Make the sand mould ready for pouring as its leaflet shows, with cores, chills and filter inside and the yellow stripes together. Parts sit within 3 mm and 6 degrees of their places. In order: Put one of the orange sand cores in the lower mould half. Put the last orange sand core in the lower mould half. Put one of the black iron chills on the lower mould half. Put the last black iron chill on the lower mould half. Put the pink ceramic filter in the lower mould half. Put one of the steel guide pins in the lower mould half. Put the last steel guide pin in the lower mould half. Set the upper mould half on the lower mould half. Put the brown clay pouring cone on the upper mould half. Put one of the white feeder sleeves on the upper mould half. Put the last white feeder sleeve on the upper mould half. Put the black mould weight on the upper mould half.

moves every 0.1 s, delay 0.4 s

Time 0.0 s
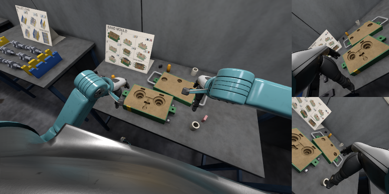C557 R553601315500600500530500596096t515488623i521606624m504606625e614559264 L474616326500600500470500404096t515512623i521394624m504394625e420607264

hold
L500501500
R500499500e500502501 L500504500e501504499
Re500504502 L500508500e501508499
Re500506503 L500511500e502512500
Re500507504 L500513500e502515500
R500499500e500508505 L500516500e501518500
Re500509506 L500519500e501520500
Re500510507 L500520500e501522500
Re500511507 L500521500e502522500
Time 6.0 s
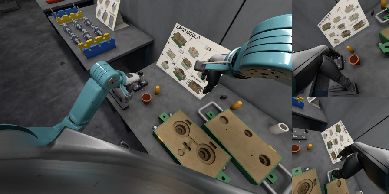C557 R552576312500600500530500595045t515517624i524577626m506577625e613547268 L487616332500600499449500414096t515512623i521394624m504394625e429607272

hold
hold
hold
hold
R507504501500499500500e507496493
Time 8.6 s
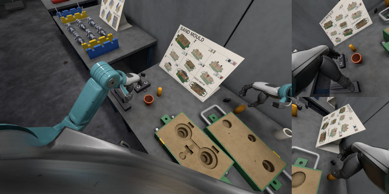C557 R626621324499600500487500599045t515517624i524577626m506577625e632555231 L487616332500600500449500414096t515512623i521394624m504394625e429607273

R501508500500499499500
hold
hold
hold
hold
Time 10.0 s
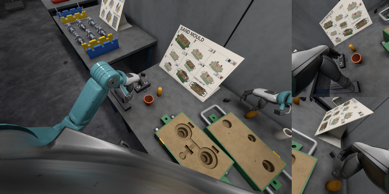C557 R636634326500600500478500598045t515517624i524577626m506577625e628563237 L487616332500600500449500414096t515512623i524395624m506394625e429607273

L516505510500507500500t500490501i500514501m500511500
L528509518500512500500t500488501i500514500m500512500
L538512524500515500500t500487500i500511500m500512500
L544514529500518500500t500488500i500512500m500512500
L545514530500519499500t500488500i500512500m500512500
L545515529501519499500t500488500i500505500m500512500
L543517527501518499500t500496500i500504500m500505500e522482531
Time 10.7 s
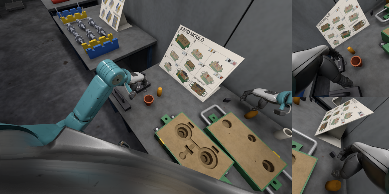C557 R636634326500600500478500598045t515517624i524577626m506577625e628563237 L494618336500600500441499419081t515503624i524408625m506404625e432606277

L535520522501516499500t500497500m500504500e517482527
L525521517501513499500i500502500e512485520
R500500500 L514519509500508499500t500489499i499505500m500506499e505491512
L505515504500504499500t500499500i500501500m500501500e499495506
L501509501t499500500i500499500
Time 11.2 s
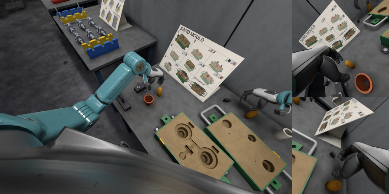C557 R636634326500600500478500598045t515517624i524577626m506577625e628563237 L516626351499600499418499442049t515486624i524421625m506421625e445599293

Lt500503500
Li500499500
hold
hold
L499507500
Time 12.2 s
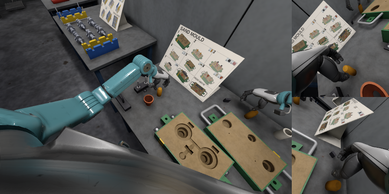C557 R636634326500600500478500598045t515517624i524577626m506577625e628563237 L523636356500600500411500453044t515483624i524423625m506423625e448595299

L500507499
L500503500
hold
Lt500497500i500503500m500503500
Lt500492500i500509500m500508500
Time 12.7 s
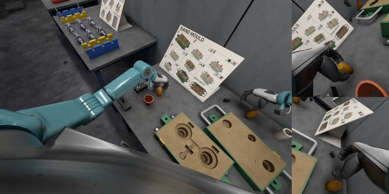C557 R636634326500600500478500598045t515517624i524577626m506577625e628563237 L523643356500600500411500454044t515483624i524423625m506423625e449596298

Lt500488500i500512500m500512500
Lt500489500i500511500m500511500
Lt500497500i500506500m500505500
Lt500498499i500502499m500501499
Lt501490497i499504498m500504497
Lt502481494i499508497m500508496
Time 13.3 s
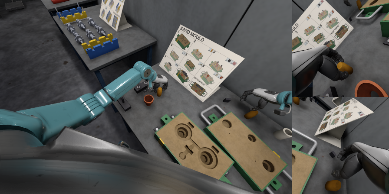C557 R636634326500600500478500598045t515517624i524577626m506577625e628563237 L523643356500600500411500454026t515474624i524433626m506433626e449596297

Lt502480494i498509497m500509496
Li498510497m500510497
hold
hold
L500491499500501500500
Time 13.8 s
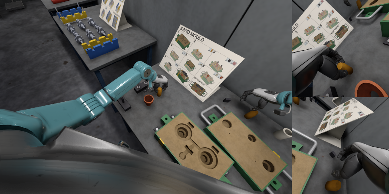C557 R636634326500600500478500598045t515517624i524577626m506577625e628563237 L523644356500600500411500454023t516473624i524435625m506435625e449596297

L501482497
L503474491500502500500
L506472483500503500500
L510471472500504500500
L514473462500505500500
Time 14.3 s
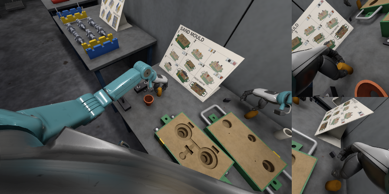C557 R636634326500600500478500598045t515517624i524577626m506577625e628563237 L523642355500600500411500454022t516473624i523435625m506435625e449596298

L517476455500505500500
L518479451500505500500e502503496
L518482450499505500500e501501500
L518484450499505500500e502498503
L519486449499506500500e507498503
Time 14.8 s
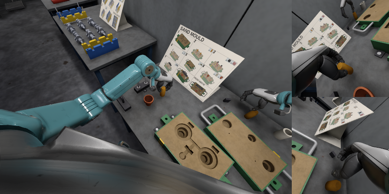C557 R636634326500600500478500598045t515517624i524577626m506577625e628563237 L528627342500600500408500460022t516472624i523435625m506435625e447598296

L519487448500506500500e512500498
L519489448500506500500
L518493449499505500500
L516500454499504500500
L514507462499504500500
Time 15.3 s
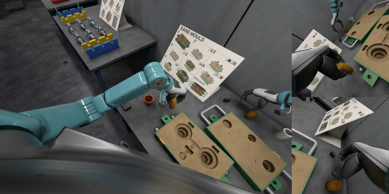C557 R636634326500600500478500598045t515517624i524577626m506577625e628563237 L538619316500600500405500469022t516472624i523435625m506435625e450598295

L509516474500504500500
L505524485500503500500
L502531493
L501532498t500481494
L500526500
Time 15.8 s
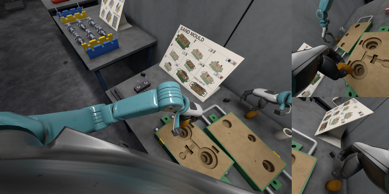C557 R636634326500600500478500598045t515517624i524577626m506577625e628563237 L546618293500600500403500477022t516472624i523435625m506435625e457601289

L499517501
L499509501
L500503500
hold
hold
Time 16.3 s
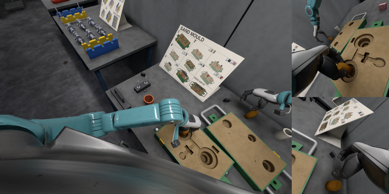C557 R636634326500600500478500598045t515517624i524577626m506577625e628563237 L547632290500600500402500478022t515472624i523436625m506435625e454604285

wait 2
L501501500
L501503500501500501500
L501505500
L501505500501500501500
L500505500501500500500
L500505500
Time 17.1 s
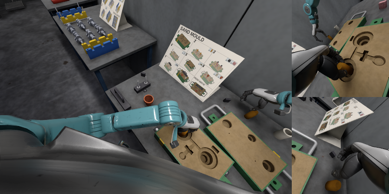C557 R636634326500600500478500598045t515517624i524577626m506577625e628563237 L547634290500600500402500478022t515472624i523436625m506435625e453604284

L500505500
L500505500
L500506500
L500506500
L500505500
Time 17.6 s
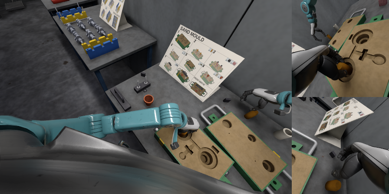C557 R636634326500600500478500598045t515517624i524577626m506577625e628563237 L547637290499600502402500478022t515472624i523436625m506435625e454605283

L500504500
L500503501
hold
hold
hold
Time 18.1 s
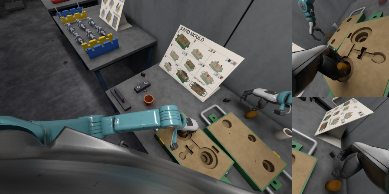C557 R636634326500600500478500598045t515517624i524577626m506577625e628563237 L547640290499600502402499478022t515472624i523436625m506435625e453605283

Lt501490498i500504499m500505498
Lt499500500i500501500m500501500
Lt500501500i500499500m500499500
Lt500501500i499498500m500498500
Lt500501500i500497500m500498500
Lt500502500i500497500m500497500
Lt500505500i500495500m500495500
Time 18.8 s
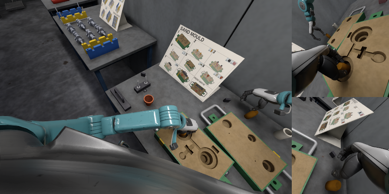C557 R636634326500600500478500598045t515517624i524577626m506577625e628563237 L547640291499600502402500478025t515474624i524435625m506434626e453605283

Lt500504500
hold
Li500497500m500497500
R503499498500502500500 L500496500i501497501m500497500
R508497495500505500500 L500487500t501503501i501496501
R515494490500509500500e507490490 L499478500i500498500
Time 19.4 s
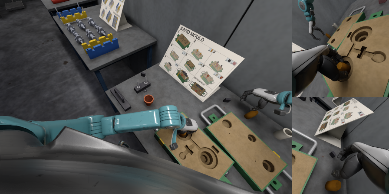C557 R636634326500600500478500598045t515517624i524577626m506577625e628563237 L547640291499600502402500478032t515477624i523430625m506429625e453605283

R522492486500512500500 L498472501500499500500t501500500i500501499m500501500
R525494484500514500500 L491471508500498500500t500499500i500501500m500501500
R522500485500513500500 L479474518500496500500i500501500
R515505489500510500500 L468479526500495500500
R507508495500505500500 L461484532499494500500
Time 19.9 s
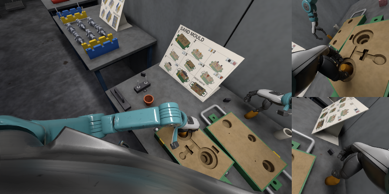C557 R642632322500600500490500599045t515517624i524577626m506577625e631559233 L547632291499600502402500478037t515480625i524427625m506427625e454604285

R502508499 L458487534499494500500
L457488535500494501500
L456489535500494501500
L456489535500494500500
L457489535499494500500
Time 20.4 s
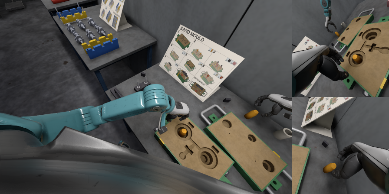C557 R649634318500600500504500600045t515517624i524577626m506577625e632559230 L531622304500600501405500469036t515479624i524428625m506428625e441601290

L457489535499494500500
L457488536500494500500
L457489535500494500500
L458489535500494500500
L458489534500493501500
